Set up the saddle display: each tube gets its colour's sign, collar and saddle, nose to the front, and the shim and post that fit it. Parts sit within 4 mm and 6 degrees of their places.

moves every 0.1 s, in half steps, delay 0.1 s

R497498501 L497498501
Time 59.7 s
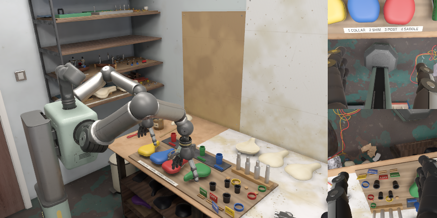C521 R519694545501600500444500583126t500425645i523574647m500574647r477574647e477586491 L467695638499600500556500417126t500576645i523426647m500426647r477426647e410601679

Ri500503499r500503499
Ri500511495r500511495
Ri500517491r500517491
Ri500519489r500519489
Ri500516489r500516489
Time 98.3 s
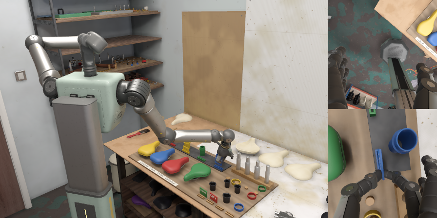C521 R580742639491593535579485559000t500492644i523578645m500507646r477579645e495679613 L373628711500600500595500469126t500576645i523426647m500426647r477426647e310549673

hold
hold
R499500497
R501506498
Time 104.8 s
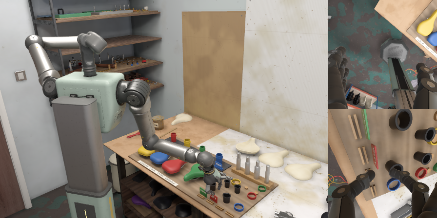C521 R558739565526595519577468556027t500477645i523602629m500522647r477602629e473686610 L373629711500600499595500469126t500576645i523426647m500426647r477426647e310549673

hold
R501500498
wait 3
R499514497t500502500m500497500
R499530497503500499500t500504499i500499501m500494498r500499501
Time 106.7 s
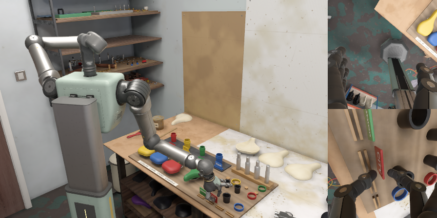C521 R558750565526594520577467555017t500482645i523602629m500516647r477602629e475686611 L373629711500600499595500469126t500576645i523426647m500426647r477426647e310549673

Rt500505500m500495500
Rt500505500m500495500
Rt500505500m500495500
Rt500505500m500494500
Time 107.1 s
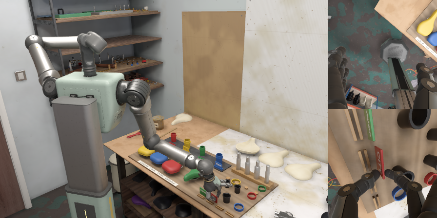C521 R558750565526594520577467555006t500487645i523603629m500511647r477602629e475686611 L373629711500600499595500469126t500576645i523426647m500426647r477426647e310549673

Rt500505500m500494500
Rt500501500m500498499
Rt500509495i500498502m500484491r500497502
Rt500519489i500495504m500470480r500494505
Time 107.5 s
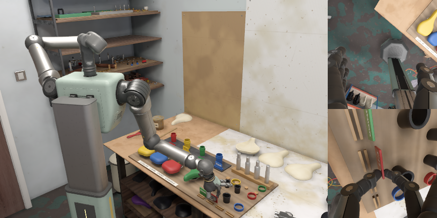C521 R558750565526594520577467555001t500490645i523603629m500508647r477602629e475686611 L373629711500600499595500469126t500576645i523426647m500426647r477426647e310549673

Rt500526484i500492506m500463473r500494505
Ri500494505r500494505
Ri500494505r500494505
Rt500524486i500493505r500493505
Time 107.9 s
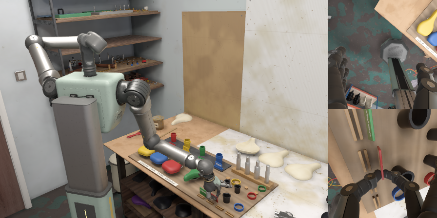C521 R558750565526594520577467555000t500492644i523596635m500506646r477595635e475686611 L373629711500600499595500469126t500576645i523426647m500426647r477426647e310549673

Rr500493504
R500494500i500496503r500493504
R500474500501500503500i500495503r500493504
R498450503500500504500i500496502r500493504
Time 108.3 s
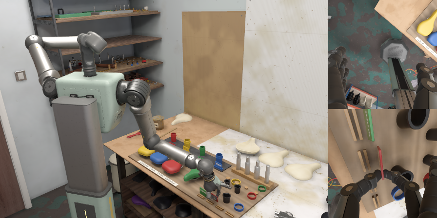C521 R558749565526594520577467555000t500492644i523589640m500506646r477587641e475686611 L373629711500600499595500469126t500576645i523426647m500426647r477426647e310549673

R497432521502500508500i500499501r500494503
R495422544505498512500i500498501r500496502
R493434570504498514500r500497501e468512472
R490458592504498514500i500499500r500497501
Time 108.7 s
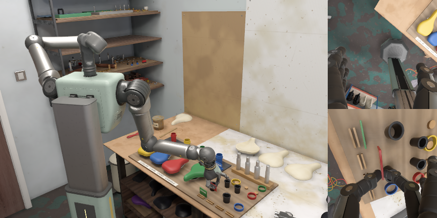C521 R557734572519596521579472555000t500492644i523585642m500506646r477580644e471687608 L373628711500600500595500469126t500576645i523426647m500426647r477426647e310549673

R488478602504498514500i500499500
R490490603505498512500i500498501
R489498605505498512500i500496502
R489498605503500511500
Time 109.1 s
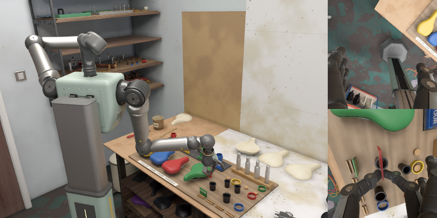C521 R555730594509597523580479556000t500492644i523583643m500506646r477578645e464689603 L373629712500600499595500469126t500576645i523426647m500426647r477426647e310549673

R488498607503500511500
R485500605504498509500i500498501
R483498604504498509500
R480498604504498509500
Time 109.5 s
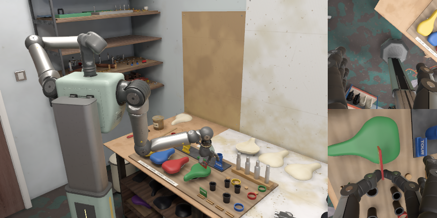C521 R552730618501597524581485556000t500492644i523580644m500506646r477578645e462689602 L373629711500600499595500469126t500576645i523426647m500426647r477426647e310549673

R477498605505498508500
R474498603503498506500
R469498600501500505500
R466498601501500505500
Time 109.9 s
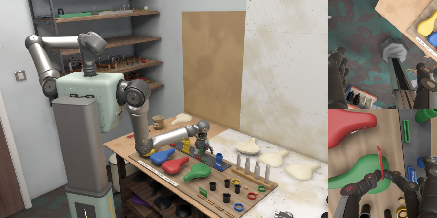C521 R546730642495597525581490557000t500492644i523580645m500506646r477578645e463689604 L373629712500600499595500469126t500576645i523426647m500426647r477426647e310549673

R462498600502498504500
R459498597503498502500
R455498596
R455498596502498501500
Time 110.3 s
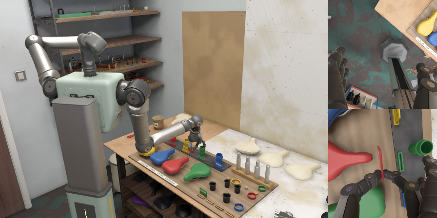C521 R539730661492597525581491558000t500492644i523580645m500506646r477578645e463688606 L373629711500600499595500469126t500576645i523426647m500426647r477426647e310549673

R454498594
R452498597
R452498597501500498500
R454498594499498497500
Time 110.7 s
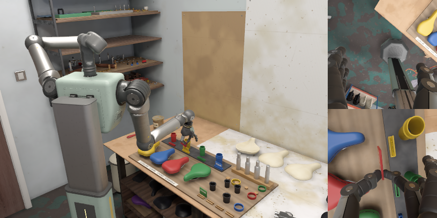C521 R527730686492597525581492558000t500492644i523580645m500506646r477578645e465687611 L373629711500600500595500469126t500576645i523426647m500426647r477426647e310549673

R454498594499498497500
R453502595502498497500
R453508595502498497500
R453516591500498496500
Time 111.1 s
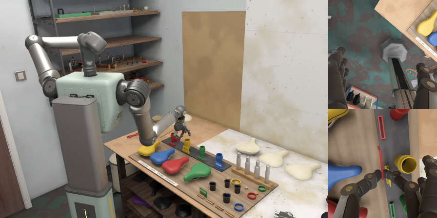C521 R517731707494597524580490560000t500492644i523580645m500506646r477578645e468684618 L373629712500600500595500469126t500576645i523426647m500426647r477426647e310549673

R461528577500500493500
R468540562500500493500
R481542535500498496500
R491536516500498496500
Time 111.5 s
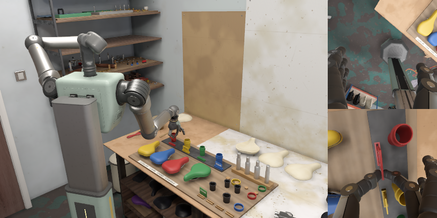C521 R509738723499597522579487560000t500492644i523580645m500506646r477578645e470678628 L373629712500600499595500469126t500576645i523426647m500426647r477426647e310549673

R496520502
R499506497501500498500
hold
hold
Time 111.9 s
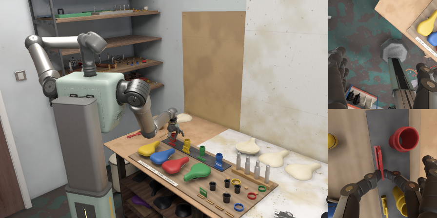C521 R508742725500598522578486561000t500492644i523580645m500506646r477578645e470677630 L373629711500600499595500469126t500576645i523426647m500426647r477426647e310549673

hold
R502502497
R502506497498500499500
R500510496
R502508497
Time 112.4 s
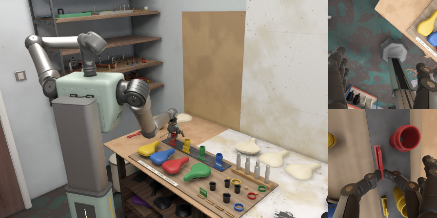C521 R508743724501598522578486561000t500492644i523580645m500506646r477578645e471677630 L373629712500600499595500469126t500576645i523426647m500426647r477426647e310549673

R502508497502498501500
R502508497
R500510496502500501500
R501508494
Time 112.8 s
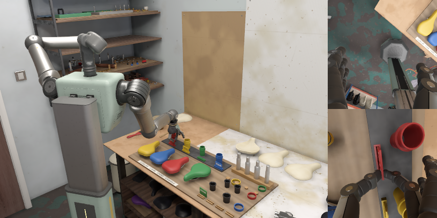C521 R509746724500598522578486561000t500492644i523580645m500506646r477578645e471677630 L373629712500600499595500469126t500576645i523426647m500426647r477426647e310549673

R505504491
R503500495497500498500
R498500499491500492500
R495502504485500486500
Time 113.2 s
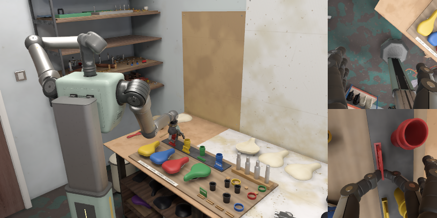C521 R509747724502598521578486561000t500492644i523580645m500506646r477578645e471677630 L373629711500600499595500469126t500576645i523426647m500426647r477426647e310549673

R494502506481500484500
R495504504486500489500
R499506502
R499506497
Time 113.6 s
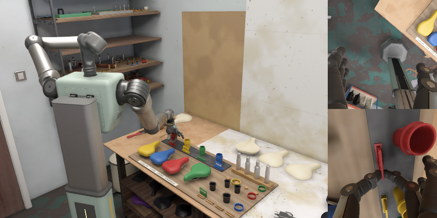C521 R508748725511599509576486563000t500492644i523580645m500506646r477578645e475673635 L373629712500600499595500469126t500576645i523426647m500426647r477426647e310549673

R499502497
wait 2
Rt500523486i500499500m500465476
Rt500511495m500482491
R499498497t500499500i500501500m500499500
